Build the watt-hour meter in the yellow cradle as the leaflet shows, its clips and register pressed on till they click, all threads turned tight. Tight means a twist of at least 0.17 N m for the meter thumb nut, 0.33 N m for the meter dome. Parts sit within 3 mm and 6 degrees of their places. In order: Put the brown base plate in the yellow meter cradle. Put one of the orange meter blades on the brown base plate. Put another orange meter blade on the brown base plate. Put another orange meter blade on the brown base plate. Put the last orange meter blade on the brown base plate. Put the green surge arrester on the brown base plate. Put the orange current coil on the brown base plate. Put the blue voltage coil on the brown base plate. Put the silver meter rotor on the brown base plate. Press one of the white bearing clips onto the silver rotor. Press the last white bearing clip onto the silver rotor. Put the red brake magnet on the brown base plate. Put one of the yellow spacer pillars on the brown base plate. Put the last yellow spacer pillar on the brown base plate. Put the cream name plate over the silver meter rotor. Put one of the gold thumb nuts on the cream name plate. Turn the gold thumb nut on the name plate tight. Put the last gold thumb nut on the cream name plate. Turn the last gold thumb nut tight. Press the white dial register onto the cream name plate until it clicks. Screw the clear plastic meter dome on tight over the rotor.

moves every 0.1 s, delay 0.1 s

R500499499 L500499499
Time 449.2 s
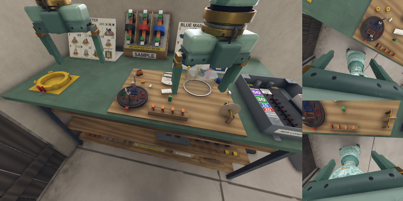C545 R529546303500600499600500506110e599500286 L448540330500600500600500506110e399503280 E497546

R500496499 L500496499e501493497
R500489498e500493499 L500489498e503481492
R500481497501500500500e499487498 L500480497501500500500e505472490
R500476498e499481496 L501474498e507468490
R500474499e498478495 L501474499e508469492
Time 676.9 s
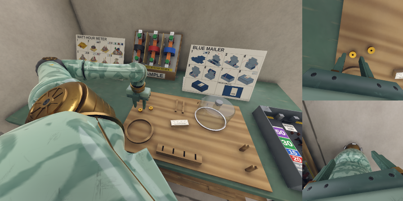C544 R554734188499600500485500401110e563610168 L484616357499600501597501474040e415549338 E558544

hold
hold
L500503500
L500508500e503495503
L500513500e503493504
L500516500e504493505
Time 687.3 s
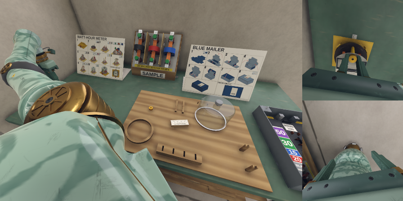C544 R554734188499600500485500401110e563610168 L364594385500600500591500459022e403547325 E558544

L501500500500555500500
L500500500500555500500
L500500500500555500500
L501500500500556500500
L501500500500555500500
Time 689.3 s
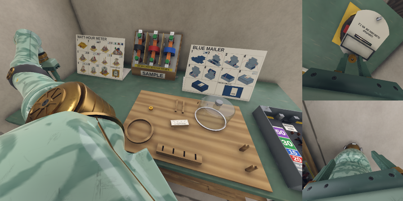C544 R554734188499600500485500401110e563610168 L364593385499600499400499495030e405549326 E558544

L500499500500485500500
L500499500500469500500
L500499500500455500500
L500499499500446500500
L500500499500442500500
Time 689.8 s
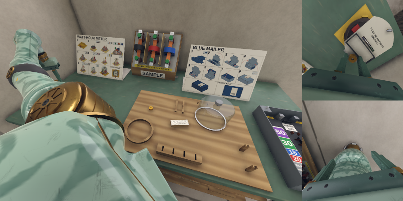C544 R554734188499600500485500401110e563610168 L364593385500600499412499453030e405549326 E558544

L500500500500442500500
L500499500500441500500
L500499500500442500500
L500500500500442500500
L500500500500442500500
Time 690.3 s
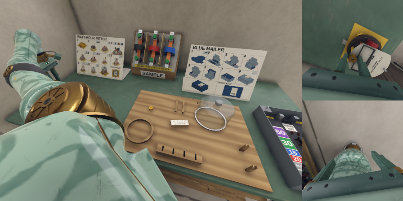C544 R554734188499600500485500401110e563610168 L364593385499600500503500400030e404548326 E558544

L500500499500442500500
L500499499500442500500
L500499500500442500500
L500500500500441500500
L500500500500442500500
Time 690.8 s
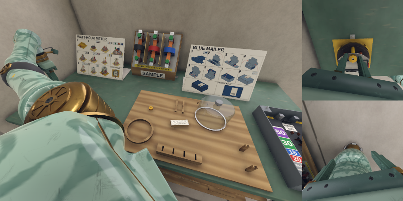C544 R554734188499600500485500401110e563610168 L364593385499600499586500450030e403547325 E558544

L500499500501442499500
L500499499500442500500e500501499
L500500499500442500500
L500500500500441500500
L500500500500442500500
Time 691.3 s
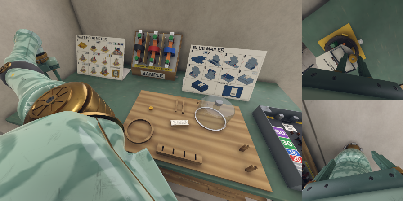C544 R554734188499600500485500401110e562610168 L364594385499600500576501565030e403546325 E558544

L501499500501442500500
L500499499500442500500
L500500499500442499500
L500500500501443500500
L499499500500450500500
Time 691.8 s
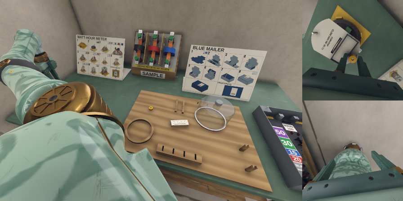C544 R554734188499600500485500401110e562610168 L364594385499600499486501599030e403544324 E558544

L500499500500462500470
L501500500500479500500
L500500499500493500500
hold
hold
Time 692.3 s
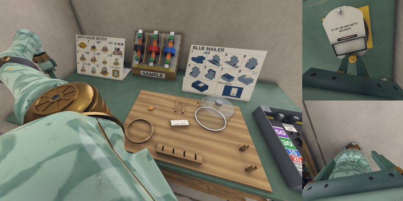C544 R554734188499600500485500401110e562610168 L364594385499600499425500567022e402543324 E558544

hold
L500500499500516500500
L500500499500533500500
L500500499500547500500
L500500499500556500500
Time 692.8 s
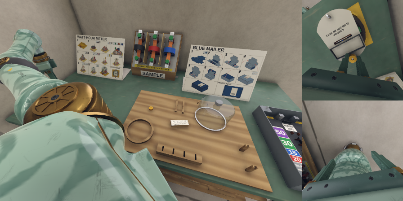C544 R554734188499600500485500401110e562610168 L364594385499600499451500587022e402543324 E558544

L500500499500558500500
L500500499500559500500
L500500499500560500500
L500500499500559500500
L500500499500559500500
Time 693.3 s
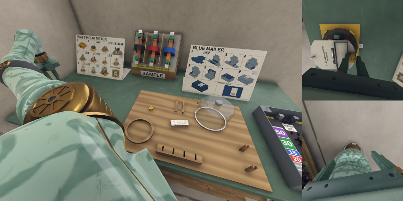C544 R554734188499600500485500401110e562610168 L364594385499600500556501583022e403545324 E558544

L500500499500559500500
L500500499500559500500
L500500499500559500500
L500500499500560500500
L500500499500559500500
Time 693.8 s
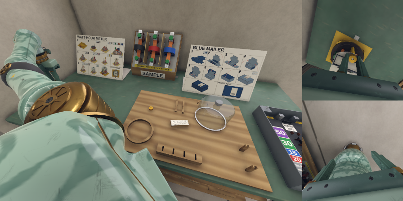C544 R554734188499600500485500401110e562610168 L364594385500600500599500486022e403547325 E558544

L500500499500559500500
L500500499500560500500
L500500499500560500500
L500500499500560500500
L500500499500560500500
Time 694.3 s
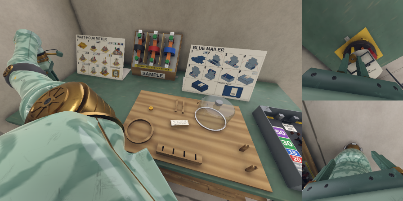C544 R554734188499600500485500401110e562610168 L364594385500600500530500405022e404548326 E558544

L500500499500559500500
L500500499500559500500
L500500499500560500500
L500500499500560500500
L500500499500557500500
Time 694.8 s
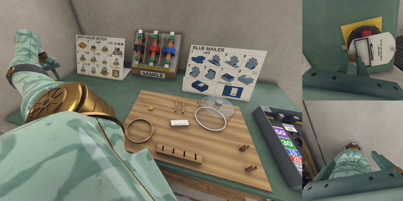C544 R554734188499600500485500401110e562610168 L364594385500600499427499432022e405549326 E558544

L500500499500550500500
L500500499500540500500
L500500499500523500500
hold
hold
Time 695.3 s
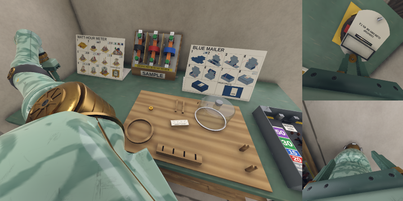C544 R554734188499600500485500401110e562610168 L364594385499600499400499494022e405549326 E558544

hold
L500500499500501500510
L500500499500501500507
hold
hold
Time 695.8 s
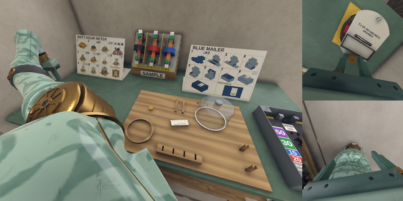C544 R554734188499600500485500401110e562610168 L364594385499600499400499494029e405550326 E558544

L500499500500492500500
L500499500500477500500
L500499500501462500500
L500499500501450500500
L500499500500444500500
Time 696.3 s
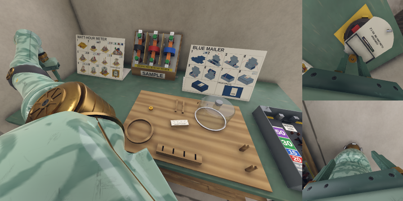C544 R554734188499600500485500401110e562610168 L364594385499600500412499453029e404550326 E558544

L500500500500442500500
L500500500500441500500
L500499499500442499500
L500499500500441499500
L500500500500442500500
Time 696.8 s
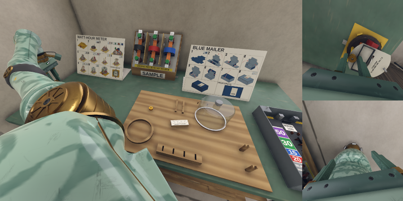C544 R554734188499600500485500401110e562610168 L364594385500600500504500400029e404549326 E558544

L500500500500442500500
L500500499500442500500
L500499499500442500500
L500499500500441500500
L500500500500442499500
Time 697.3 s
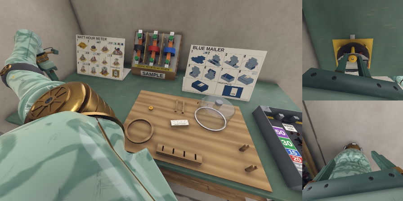C544 R554734188499600500485500401110e562610168 L364594385499600500587501450029e403547325 E558544

L500500499500442499500e500499502
L500499500500442500500
L500499500500442500500
L500500500500442500500
L500500499500442500500
